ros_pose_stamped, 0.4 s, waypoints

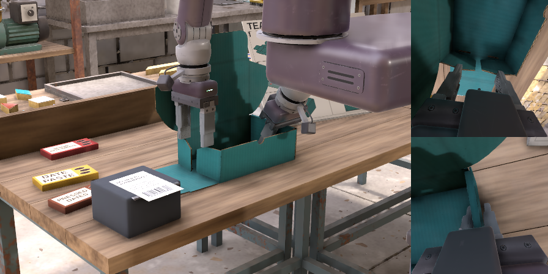R 465 -114 23, 51 0 -86, 5 -100 3, 19. L 437 115 87, -2 0 -100, -100 -8 2, 65. Base. Camera -585 819 493, 77 -55 -31, -58 -81 0
right_pose: {position: {x: 0.4647, y: -0.1141, z: 0.0231}, orientation: {x: 0.964, y: 0.026, z: 0.263, w: 0.007}}
right_gripper: {position: 0.0189}
left_pose: {position: {x: 0.4374, y: 0.1149, z: 0.0866}, orientation: {x: 0.734, y: -0.679, z: -0.006, w: 0.008}}
left_gripper: {position: 0.0651}
base: {forward: 0.0000, left: 0.0000, turn_left: 0.000}

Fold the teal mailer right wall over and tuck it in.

right_pose: {position: {x: 0.4669, y: -0.1149, z: 0.0180}, orientation: {x: 0.959, y: 0.026, z: 0.282, w: 0.010}}
right_gripper: {position: 0.0089}
left_pose: {position: {x: 0.4374, y: 0.1620, z: 0.0996}, orientation: {x: 0.871, y: -0.491, z: -0.004, w: 0.005}}
left_gripper: {position: 0.0288}
base: {forward: 0.0007, left: 0.0002, turn_left: 0.000}
